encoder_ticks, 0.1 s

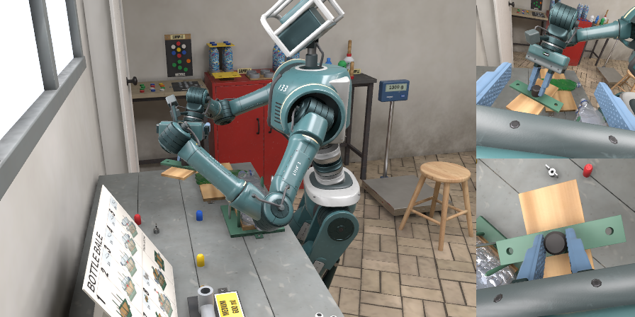R joints 64 13 -61 105 -118 90 14, 438 65 186, 20 41 -89, 90 -43 0, 27. L joints 30 46 2 104 -51 88 -51, 407 216 343, -1 -99 -16, -100 2 -4, 110. Torso joints 441. Base. Camera 235 1473 728, 2 -93 -36, -100 -1 -2
2781,2201,1357,3239,708,3075,2203,27,2390,2569,2071,3231,1465,3049,1473,110,441,0,0,2048

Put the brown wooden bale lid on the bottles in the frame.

2778,2197,1359,3295,751,3093,2165,0,2389,2569,2072,3231,1464,3049,1473,110,442,0,0,2048
